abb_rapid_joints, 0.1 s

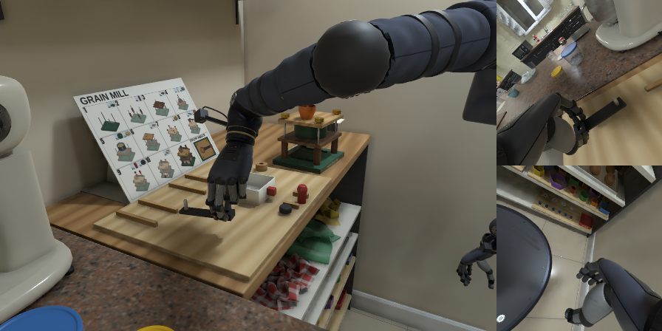R joints -24 11 -7 50 26 -10 -13, 96 -290 488, -37 0 -93, 93 0 -37, 60, tips 15 9 125, 21 84 126, 4 85 125, -12 85 122, -28 87 109. L joints 54 84 -75 101 58 -99 139, 362 580 973, 0 0 -100, 49 -87 0, 20, tips 15 -29 124, 24 -64 126, 6 -64 125, -10 -43 56, -22 -42 51. Torso joints 799. Camera -155 956 1308, 71 -61 -35, -65 -76 -1
T_ROB_R: MoveAbsJ [-24.0,11.5,-6.7,49.7,26.3,-10.4,-13.3], vmax, fine, tool0;
T_ROB_R: g_MoveTo 60.3;
T_ROB_R: Set_thumb [15.0,9.2,124.5];
T_ROB_R: Set_index [21.0,84.4,125.7];
T_ROB_R: Set_middle [4.1,84.7,125.4];
T_ROB_R: Set_ring [-12.4,84.9,121.7];
T_ROB_R: Set_little [-27.5,86.7,109.4];
T_ROB_L: MoveAbsJ [54.5,84.1,-75.0,101.2,57.7,-98.9,139.2], vmax, fine, tool0;
T_ROB_L: g_MoveTo 20.0;
T_ROB_L: Set_thumb [15.3,-29.3,123.8];
T_ROB_L: Set_index [23.9,-64.3,125.5];
T_ROB_L: Set_middle [6.4,-64.4,124.8];
T_ROB_L: Set_ring [-10.0,-43.4,55.7];
T_ROB_L: Set_little [-21.8,-42.0,50.7];
Set_torso [799.3];

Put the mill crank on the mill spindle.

T_ROB_R: MoveAbsJ [-24.0,11.5,-6.8,49.7,26.4,-10.4,-13.3], vmax, fine, tool0;
T_ROB_R: g_MoveTo 60.1;
T_ROB_R: Set_thumb [15.2,9.0,124.5];
T_ROB_R: Set_index [21.0,83.7,125.6];
T_ROB_R: Set_middle [4.0,84.2,125.4];
T_ROB_R: Set_ring [-12.5,85.4,121.7];
T_ROB_R: Set_little [-27.5,86.5,109.4];
T_ROB_L: MoveAbsJ [55.1,84.4,-74.3,102.1,57.6,-99.9,138.2], vmax, fine, tool0;
T_ROB_L: g_MoveTo 5.1;
T_ROB_L: Set_thumb [18.2,-54.3,114.2];
T_ROB_L: Set_index [21.6,-50.4,120.5];
T_ROB_L: Set_middle [6.0,-50.8,118.9];
T_ROB_L: Set_ring [-10.2,-43.7,55.5];
T_ROB_L: Set_little [-21.1,-41.2,51.3];
